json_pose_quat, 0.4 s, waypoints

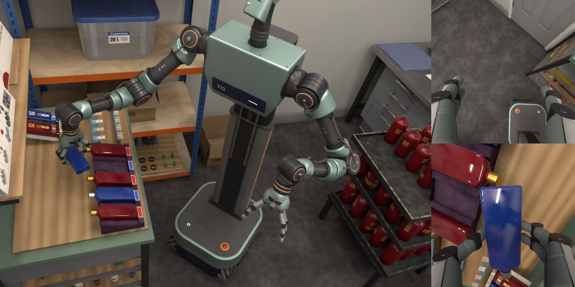R 538 -463 144, -1 -7 -100, 95 -31 1, 52, tips 0 -34 145, 12 34 146, -12 34 146. L 422 310 212, 43 0 -90, 0 -100 0, 126, tips 0 75 145, 12 -74 147, -12 -74 147. Base. Camera 1209 422 1331, -65 -29 -71, -52 85 13
{"right": {"position": [0.538, -0.463, 0.144], "rotation": [0.024, 0.808, 0.588, -0.027], "gripper": 0.052, "thumb": [0.000, -0.034, 0.145], "index": [0.012, 0.034, 0.146], "middle": [-0.012, 0.034, 0.146]}, "left": {"position": [0.422, 0.310, 0.212], "rotation": [0.000, 0.975, 0.001, 0.222], "gripper": 0.126, "thumb": [0.000, 0.075, 0.145], "index": [0.012, -0.074, 0.147], "middle": [-0.012, -0.074, 0.147]}, "base": [0.000, 0.000, 0.000]}

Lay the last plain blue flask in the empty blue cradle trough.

{"right": {"position": [0.507, -0.413, 0.154], "rotation": [0.064, 0.633, 0.770, -0.050], "gripper": 0.037, "thumb": [0.000, -0.005, 0.136], "index": [0.012, 0.010, 0.140], "middle": [-0.012, 0.010, 0.140]}, "left": {"position": [0.421, 0.310, 0.212]}}
